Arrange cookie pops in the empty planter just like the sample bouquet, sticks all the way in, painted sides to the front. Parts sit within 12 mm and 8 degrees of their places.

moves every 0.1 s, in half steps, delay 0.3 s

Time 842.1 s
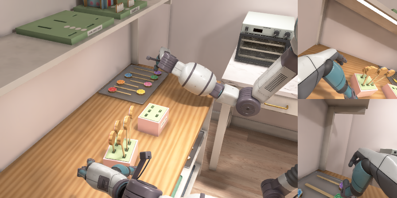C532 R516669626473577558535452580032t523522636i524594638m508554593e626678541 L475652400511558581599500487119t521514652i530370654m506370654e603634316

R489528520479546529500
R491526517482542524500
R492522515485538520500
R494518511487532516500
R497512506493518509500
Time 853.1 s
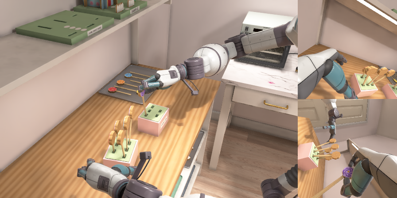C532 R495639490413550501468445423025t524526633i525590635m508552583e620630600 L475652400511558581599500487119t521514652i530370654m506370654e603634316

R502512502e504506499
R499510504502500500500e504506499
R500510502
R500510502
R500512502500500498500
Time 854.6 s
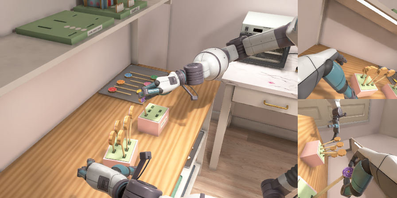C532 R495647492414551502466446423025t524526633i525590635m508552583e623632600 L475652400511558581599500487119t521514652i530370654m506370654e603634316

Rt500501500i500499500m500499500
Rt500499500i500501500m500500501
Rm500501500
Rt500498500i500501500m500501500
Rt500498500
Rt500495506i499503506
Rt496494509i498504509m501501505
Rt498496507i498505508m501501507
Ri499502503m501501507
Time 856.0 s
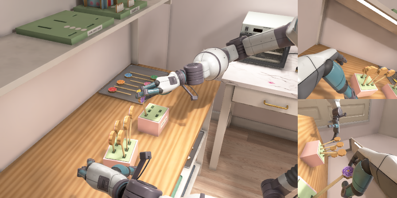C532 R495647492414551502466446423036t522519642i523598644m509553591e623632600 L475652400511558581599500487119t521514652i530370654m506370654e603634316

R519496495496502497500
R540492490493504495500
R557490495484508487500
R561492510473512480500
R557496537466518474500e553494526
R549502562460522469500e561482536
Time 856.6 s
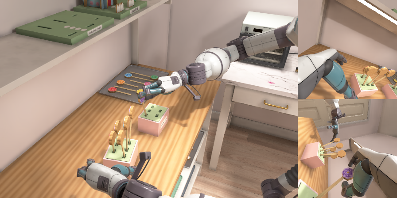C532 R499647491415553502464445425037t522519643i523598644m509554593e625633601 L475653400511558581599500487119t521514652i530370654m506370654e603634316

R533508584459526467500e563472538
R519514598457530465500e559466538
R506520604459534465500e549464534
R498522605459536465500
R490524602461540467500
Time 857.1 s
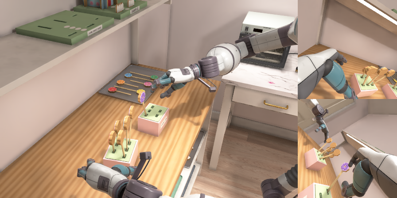C532 R513647501429571496440437451037t522519643i523598644m509554593e638630608 L475652400511557581599500487119t521514652i530370654m506370654e603634316

R486526603463544468500
R482530600464546472500e515490508
R478530602466548474500e510496504
R476534600467552479500e507510497
R475534597468554483500e504520490
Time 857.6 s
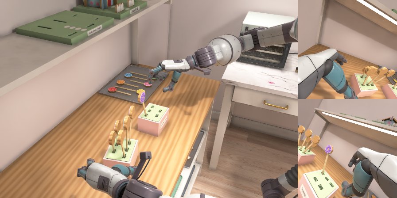C532 R513653527450586487414450497037t522519643i523598644m509554593e648623614 L475652400511558581599500487119t521514652i530370654m506370654e603634316

R475542593468554487500e501530484
R471544593469554491500e497538479
R470550588468554495500e494548473
R469552580468554497500e491554466
R469554566472548500500e488556462
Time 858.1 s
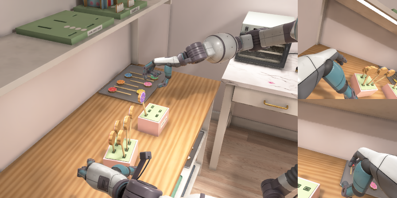C532 R508662552459589479417473548037t522519643i523598644m509554593e650625613 L475652400511558581599500487119t521514652i530370654m506370654e603634316

R470556550476542500500e484556459
R473552528479534503500e482554459
R478544513483528503500
R488528502491516503500
hold
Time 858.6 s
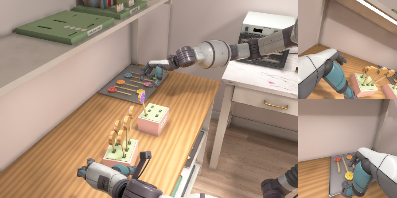C532 R500675571451584474445494584037t522519643i523598644m509554593e648637606 L475652400511558581599500487119t521514652i530370654m506370654e603634316

hold
hold
R488526512t501501497i501499497
R480550527500500498500t501503495i500498497
R482556527t500503500i500497500m500500499
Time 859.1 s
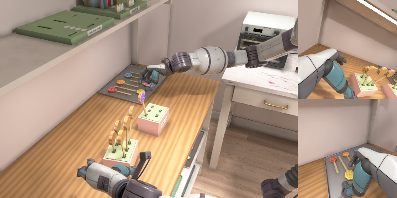C532 R497681573447581475457500590037t522519643i523598644m509554593e647643601 L475652400511558581599500487119t521514652i530370654m506370654e603634316

R489538517t500500498i500499498m500501500
R497526506t501500500i500499500e500504498
R500520502t500502499i500498499m500500499
R500514500t500500498i500500498m500499500
R500510498t500501500i500500499
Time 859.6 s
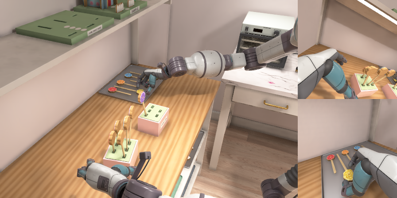C532 R494690577448581474457500590033t523521640i523595642m509554592e645646598 L475653400511558581599500487119t521514652i530370654m506370654e603634316

R500506500t500503499i500498499m500500498
Rt501505499i501495499m500499496
Rt500505499
Rt500504499m500500496
Rt500503499i500497499m500500496
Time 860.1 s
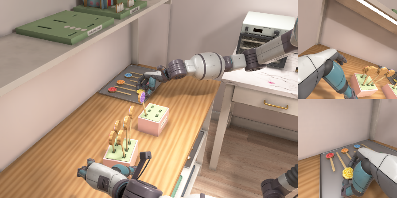C532 R494693577447581475457500590031t524523638i524594640m509554592e645647598 L475652400511558581599500487119t521514652i530370654m506370654e603634316

R500502500m500500496
Rt500503499m500500496
R500502500i500497499m500500496
Rt500503499m500500496
Rt500503498m500501497
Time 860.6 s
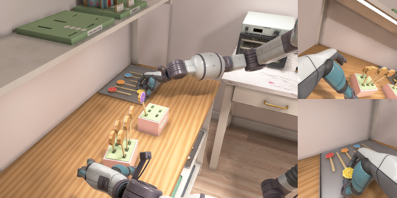C532 R494693577448581475457500590027t524525637i524591639m509553585e645647598 L475652400511558581599500487119t521514652i530370654m506370654e603634316

R500502500
Ri500497499m500502498
hold
Rm499498499
Rm499498499
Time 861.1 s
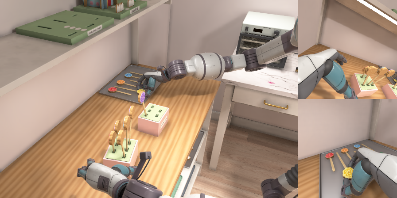C532 R494693577448581475457500590027t524525636i524591638m509554580e645647598 L475652400511558581599500487119t521514652i530370654m506370654e603634316

Rm499498499
Rm500498500
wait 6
R500482498
R503464494502498500500
R504452490506492499500
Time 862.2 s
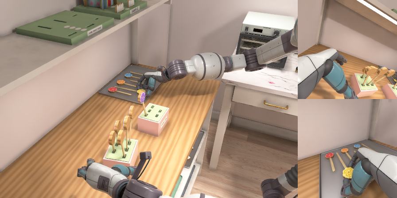C532 R494694577448581475457500590026t524525636i524591638m508552578e645647598 L475652400511558581599500487119t521514652i530370654m506370654e603634316

R504456488515486496500
R504456486523478496500
R504456485530470492500e493452533
R507452479534464491500e492444537
R508450475538460490500e490442535
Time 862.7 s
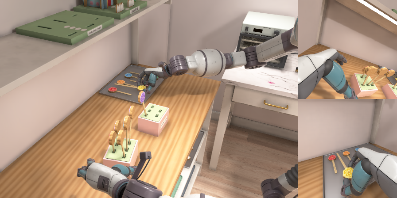C532 R495686576449583476452496588026t524525636i524591638m508552578e645643600 L475652400511558581599500487119t521514652i530370654m506370654e603634316

R511450469542456490500
R511446469542454490500
R513450468542456488500
R513450466542456490500
R514452464542456490500
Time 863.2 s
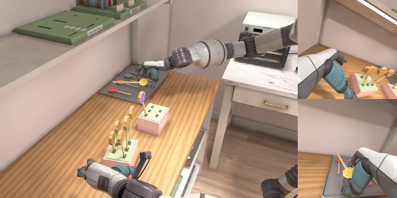C532 R497674571461592490427476564026t524525636i524591638m508552578e643631608 L475652400511558581599500487119t521514652i530370654m506370654e603634317

R516452464542456490500
R516454462542456488500
R516456460542454488500
R516456460542456488500
R518456462542456490500
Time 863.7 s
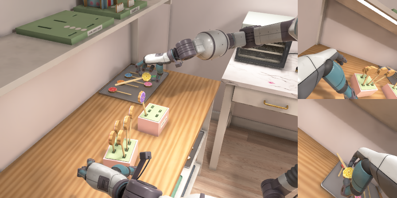C532 R501662563469594513408467520026t524525636i524591638m508552578e640619614 L475652400511558581599500487119t521514652i530370654m506370654e603634317

R518458460542456490500e480460509
R518460460542456488500
R518460460542456488500
R519460458542456488500
R521462459544456491500
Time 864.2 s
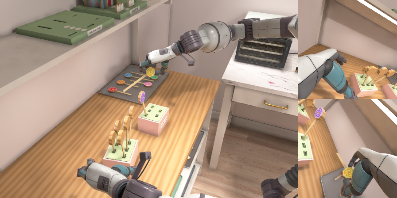C532 R505650554467588536407477471026t524525636i524591638m508552578e636610616 L475652400511558581599500487119t521514652i530370654m506370654e603634317

R521462459544456491500
R521464459542456490500
R519464458542458488500
R519468456542458488500
R517470458540460490500
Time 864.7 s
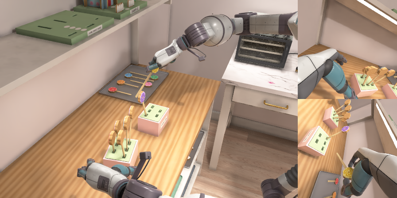C532 R510640544457573553426504433026t524525636i524591638m508552578e630603617 L475652400511558581599500487119t521514652i530370654m506370654e603634317

R514476462536464491500
R511482467531470493500
R502498476523478494500
R494510485515484496500e479494491
R493512493509492497500
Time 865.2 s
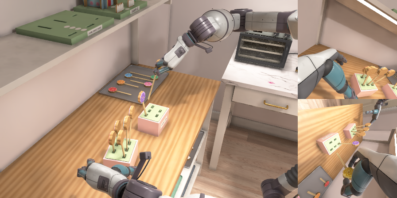C532 R514631534441557558455536418026t524525636i524591638m508552578e621598615 L475652400511558581599500487119t521514652i530370654m506370654e603634317

hold
hold
hold
R500504500498500498500
R500508502499500496500
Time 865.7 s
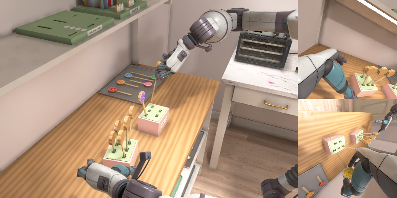C532 R513631530436551557467548419026t524525636i524591638m508552578e617597613 L475652400511558581599500487119t521514652i530370654m506370654e603634316

R500510502499500496500
R500510500499500496500
R500510500499500496500
R500510498499500494500
R498512498
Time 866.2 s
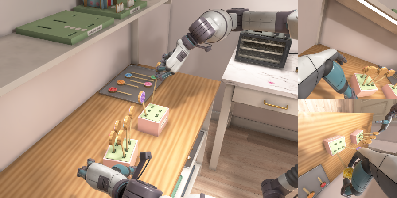C532 R513633531437553557468548419026t524525636i524591638m508552578e617597613 L475652400511558581599500487119t521514652i530370654m506370654e603634316

R497514495
hold
R500504500
hold
hold
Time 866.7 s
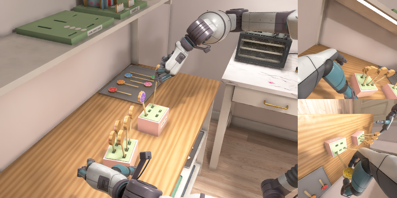C532 R513636530439556556469549418026t524525636i524591638m508552578e616598612 L475652400511558581599500487119t521514652i530370654m506370654e603634316

hold
R500504500
R498506498
R498508498
R498508498
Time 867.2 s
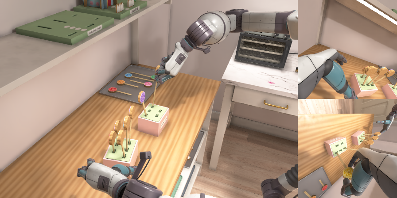C532 R513636530439556556469549418026t524525636i524591638m508552578e616599612 L475652400511558581599500487119t521514652i530370654m506370654e603634316

R498510498
R499510496
R499510496
R499510496
R498510498
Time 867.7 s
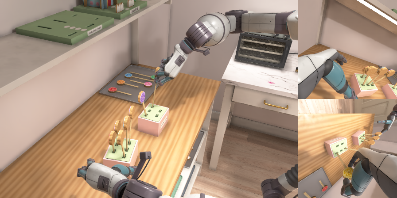C532 R513638530439556556469549418026t524525636i524591638m508552578e615600612 L475652400511558581599500487119t521514652i530370654m506370654e603634316

R500510498
R500510498
R501512496498500502500
R499512496
R500512498
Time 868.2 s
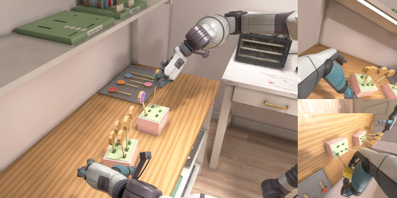C532 R513641529439556556469549418026t524525636i524591638m508552578e615601611 L475652400511558581599500487119t521514652i530370654m506370654e603634316

R498510498
R498510498
R498510498
R500510498
R500510498
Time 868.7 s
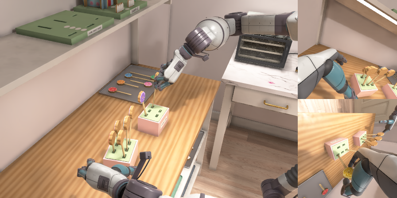C532 R512644528439556556469548418026t524525636i524591638m508552578e615603611 L475652400511558581599500487119t521514652i530370654m506370654e603634316

R501510496
R499512496
R498510498
R498506500500502502500
Rm500499501
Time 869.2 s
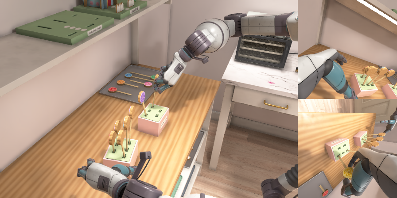C532 R512647527438556556469548418026t524525636i524591638m508552578e615604610 L475652400511558581599500487119t521514652i530370654m506370654e603634316

hold
Rm500499501
Rt500502500i500498500
R500502500t500501500i500499500
Rt500500501i500500501m500501500
Rt500499502i500501502
Rt499499502i499501502
Rt498500502i499501503
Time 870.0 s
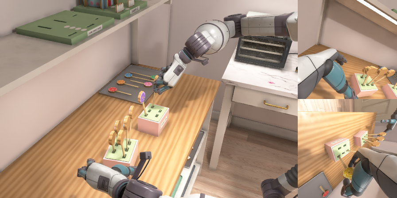C532 R512648527438555556468548418026t523524636i524591638m508551580e615605610 L475652400511558581599500487119t521514652i530370654m506370654e603634316

Rt498498505i499502504
hold
hold
Rt500499501i500501500m500500504
Rt501498501i500502500m501500507
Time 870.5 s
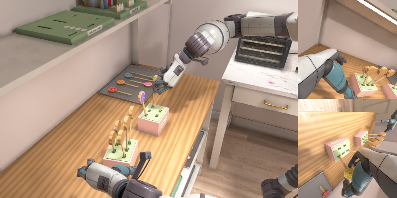C532 R512648527438555556468547418030t521522641i523593643m508551579e615605610 L475652400511558581599500487119t521514652i530370654m506370654e603634316

Rm501501507
Rt501498500i500502500m500502506
Ri500502500m500502506
Rm500502505
hold
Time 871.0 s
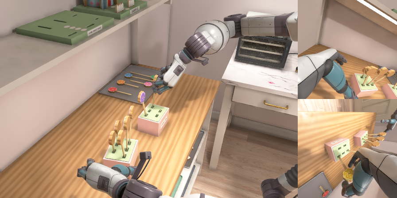C532 R512648527438555556468547418034t522520643i523595644m509552587e615605610 L475652400511558581599500487119t521514652i530370654m506370654e603634316

R502498498
R521492493m500500501
R542482490
R559466501496506499500
R559450521492512499500e538466528
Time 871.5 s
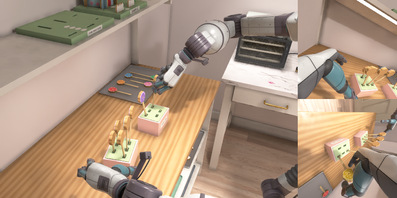C532 R512648527438555556468547418037t522519643i523597644m509554592e615605610 L475652400511558581599500487119t521514652i530370654m506370654e603634316

R544442555484520499500e559452540
R523440587480528501500e576446546
R499456611476532500500e584450544
R481472623475532502500e584454535
R466496626473530502500
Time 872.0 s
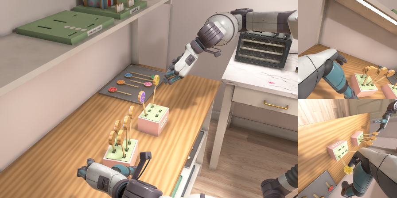C532 R525637533444560558460541418037t522519643i523597644m509554593e623599616 L475652399511557581599500487119t521514652i530370654m506370654e603634316

R460510623471530502500
R455524620472530500500
R451534618472528500500
R448546611470526497500
R446554609468524497500
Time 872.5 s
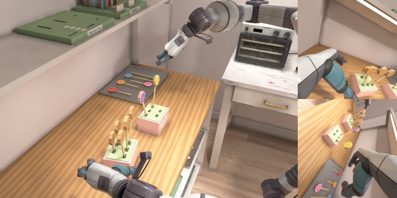C532 R519634564460573555437522425037t522519643i523597644m509554593e643589624 L475652400511558581599500487119t521514652i530370654m506370654e604634317

R445562605468524495500
R444566601469522493500e477518492
R442572596469522491500e465522488
R441574592467520491500
R442580588467520489500
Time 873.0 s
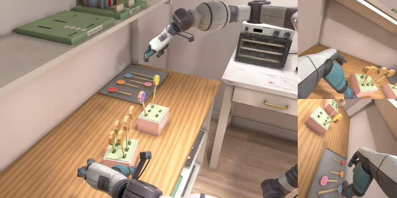C532 R507648591475588541422506438037t522519643i523597644m509554593e646590624 L475652400511558581599500487119t521514652i530370654m506370654e603634316

R441582582470518487500
R442578570474516488500
R446572558476516488500
R450562547480514489500
R453552539483510489500
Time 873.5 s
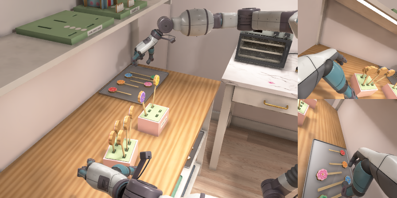C532 R493667613490598517412499452037t522519643i523597644m509554593e633598619 L475652400511558581599500487119t521514652i530370654m506370654e603634317

R459540528487508492500
R467532519491506494500
R479520507496504497500
hold
hold
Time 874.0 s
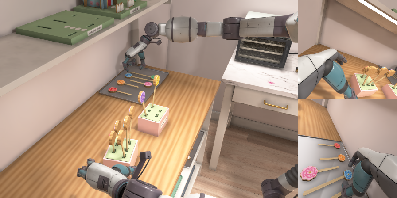C532 R482681623500600501408500462037t522519643i523597644m509554593e613608607 L475652400511558581599500487119t521514652i530370654m506370654e603633317

hold
R482524509t501501497i500499497
R465548519502498500500t501503496i500499499
R463554514t500503499i500497499m500500499
R477540506t500500498i500499498m500501500
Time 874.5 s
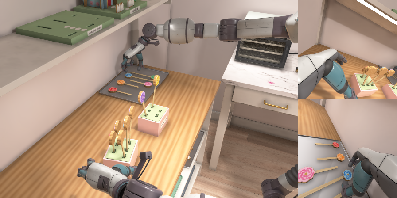C532 R480682624500600500407500463036t522519643i523597644m509554593e608609604 L475652400511558581599500487119t521514652i530370654m506370654e603634317

R491524503t500499500i500500499
R500518500t500502499i500498500m500500499
R502514500t501500498i501500498m500499500
R500514500t500501500i500499500
Rt500503500i500497499m500500498
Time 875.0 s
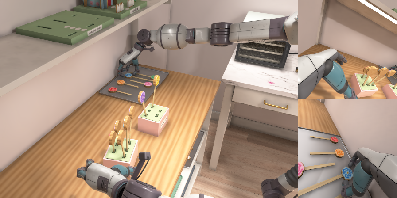C532 R474692627500600500408500462034t523521639i523595641m509555593e595612593 L475653400511558581599500487119t521514652i530370654m506370654e603634317

Rt501506499i501494499m500499496
hold
R500510500t501504499m500500496
Rm500500496
R500504500i500497499m500500496
